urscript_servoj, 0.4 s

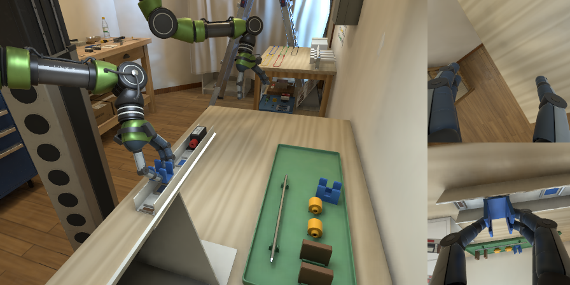R joints -30 -42 115 -37 -92 -23, 226 -258 66, 41 -8 -91, 39 92 9, 31, tips 0 -24 144, 12 24 146, -12 25 146. L joints 8 16 75 21 -112 21, 563 232 105, 29 -9 -95, -84 -49 -21, 126, tips 0 75 145, 12 -74 147, -12 -74 147. Torso joints 816. Base. Camera 324 -798 454, 6 86 -50, 100 -8 -2
servoj([-0.5174, -0.7307, 2.0009, -0.6433, -1.6026, -0.3943]) # right
rq_move(192) # right
set_thumb([0.000, -0.024, 0.144]) # right
set_index([0.012, 0.024, 0.146]) # right
set_middle([-0.012, 0.025, 0.146]) # right
servoj([0.1374, 0.2724, 1.3095, 0.3725, -1.9555, 0.3617]) # left
rq_move(0) # left
set_thumb([0.000, 0.075, 0.145]) # left
set_index([0.012, -0.074, 0.147]) # left
set_middle([-0.012, -0.074, 0.147]) # left
set_torso([0.816])
set_base([0.000, 0.000, 0.0000])

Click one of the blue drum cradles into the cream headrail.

servoj([-0.5147, -0.7196, 1.9594, -0.6441, -1.5766, -0.3782]) # right
rq_move(221) # right
set_thumb([0.000, 0.007, 0.130]) # right
set_index([0.012, -0.003, 0.136]) # right
set_middle([-0.012, -0.003, 0.136]) # right
servoj([0.1374, 0.2711, 1.3119, 0.3726, -1.9562, 0.3620]) # left
set_base([0.000, 0.000, 0.0001])
